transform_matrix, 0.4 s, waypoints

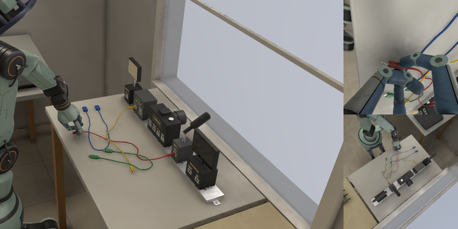R 307 174 18, 37 -5 -93, 92 -14 37, 17, tips 0 28 101, 10 1 131, -12 2 132. Base. Camera 25 -1316 1071, 37 77 -53, 92 -38 10
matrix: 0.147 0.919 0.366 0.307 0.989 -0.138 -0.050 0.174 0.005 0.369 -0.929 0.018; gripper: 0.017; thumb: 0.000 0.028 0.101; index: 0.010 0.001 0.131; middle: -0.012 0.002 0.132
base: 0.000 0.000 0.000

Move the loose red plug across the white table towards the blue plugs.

matrix: -0.159 0.931 0.328 0.315 0.987 0.163 0.015 0.154 -0.040 0.326 -0.945 0.042; gripper: 0.018; thumb: 0.000 -0.002 0.122; index: 0.022 0.011 0.132; middle: -0.022 0.011 0.132
